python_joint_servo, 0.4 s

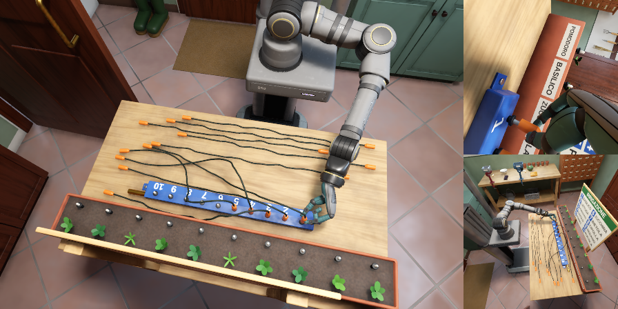R joints -85 91 -73 99 -70 -6 96, 589 150 72, 51 -70 -50, 82 57 4, 3, tips 13 28 104, 13 48 105, 5 38 53. Torso joints 578. Base. Camera 795 17 892, -40 -12 -91, -20 98 -4
arm.servo_j([-1.490, 1.596, -1.277, 1.735, -1.228, -0.106, 1.668])
arm.gripper.move(0.003)
arm.move_thumb(0.013, 0.028, 0.104)
arm.move_index(0.013, 0.048, 0.105)
arm.move_middle(0.005, 0.038, 0.053)
torso.move(0.578)
base.move(0.000, 0.000, 0.000)

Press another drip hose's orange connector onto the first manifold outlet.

arm.servo_j([-1.488, 1.604, -1.275, 1.731, -1.219, -0.106, 1.668])
arm.gripper.move(0.000)
arm.move_thumb(0.016, 0.049, 0.095)
arm.move_index(0.017, 0.029, 0.096)
